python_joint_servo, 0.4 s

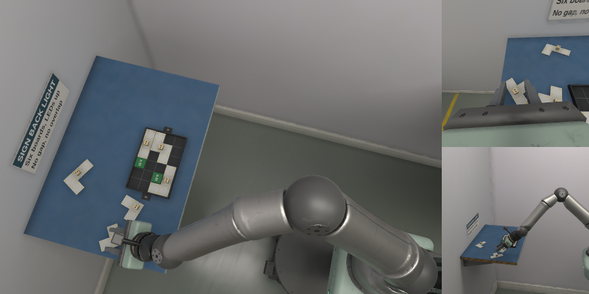R joints 12 44 32 99 56 -22 112, 741 116 1019, 77 7 -63, 10 -100 1, 38. Torso joints 588. Base. Camera 457 66 1983, 7 -27 -96, -97 -26 0
arm.servo_j([0.213, 0.773, 0.554, 1.727, 0.975, -0.386, 1.961])
arm.gripper.move(0.038)
torso.move(0.588)
base.move(0.000, 0.000, 0.000)

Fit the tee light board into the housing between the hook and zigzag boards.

arm.servo_j([0.386, 0.819, 0.669, 1.710, 0.712, -0.143, 1.899])
